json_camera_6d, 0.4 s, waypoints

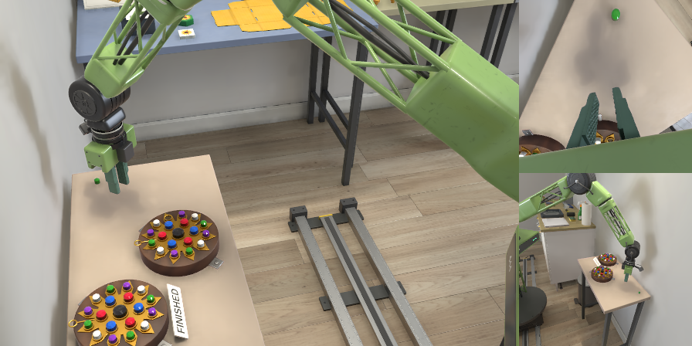R -308 33 1216, 0 79 62, 41 -57 72, 24. Camera 839, 0 -78 -63
{"arm": {"position": [-0.308, 0.033, 1.216], "rotation": [-0.914, -0.249, 0.320, 0.405, -0.567, 0.717], "gripper": 0.024}}

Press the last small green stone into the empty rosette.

{"arm": {"position": [-0.385, 0.005, 1.296], "rotation": [-0.901, -0.269, 0.341, 0.435, -0.560, 0.705], "gripper": 0.024}}
